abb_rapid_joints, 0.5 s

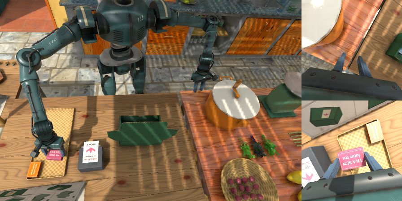R joints 84 60 -116 64 94 -51 30, 524 -524 95, 19 -10 -98, -42 -91 1, 73. L joints 83 72 -91 111 75 -72 42, 458 341 210, 25 0 -97, 0 -100 0, 36. Torso joints 488. Base. Camera 934 -288 1023, -49 31 -81, 38 92 12
T_ROB_R: MoveAbsJ [84.4,60.2,-115.9,63.8,94.5,-50.6,30.1], vmax, fine, tool0;
T_ROB_R: g_MoveTo 73.0;
T_ROB_L: MoveAbsJ [82.8,71.7,-91.3,111.2,75.5,-72.3,42.0], vmax, fine, tool0;
T_ROB_L: g_MoveTo 36.1;
Set_torso [488.0];
Set_base [0.0,0.0,0.0];

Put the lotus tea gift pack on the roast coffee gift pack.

T_ROB_R: MoveAbsJ [96.1,66.5,-118.5,92.8,81.0,-59.7,53.4], vmax, fine, tool0;
T_ROB_R: g_MoveTo 63.2;
T_ROB_L: MoveAbsJ [81.7,71.7,-90.1,111.2,75.2,-72.5,41.9], vmax, fine, tool0;
Set_torso [488.9];
Set_base [0.1,0.0,0.0];
